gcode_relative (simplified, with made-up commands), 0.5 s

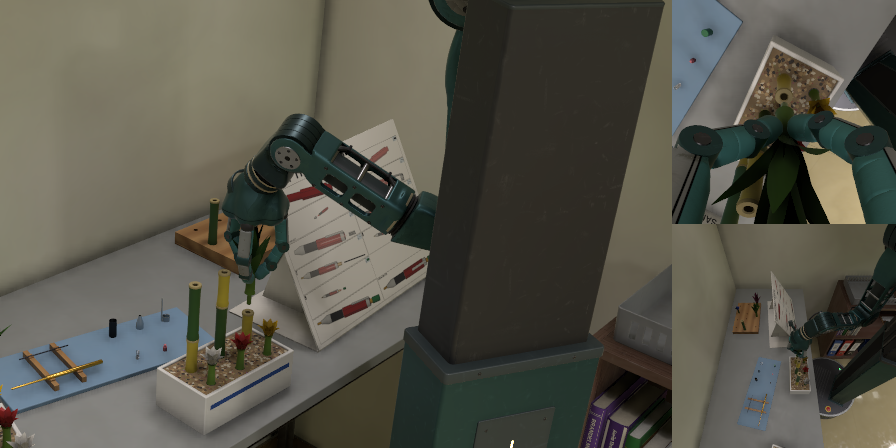R 265 195 192, 0 0 -100, -92 -39 0, 7, tips 0 -10 152, 10 6 152, -11 6 152. Base. Camera -1099 755 988, 80 -41 -43, -41 -91 10

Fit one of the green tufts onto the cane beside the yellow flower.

G91 G1 X0.9 Y-0.2 Z-16.6 A0.0 B0.0 C0.0 S0.0
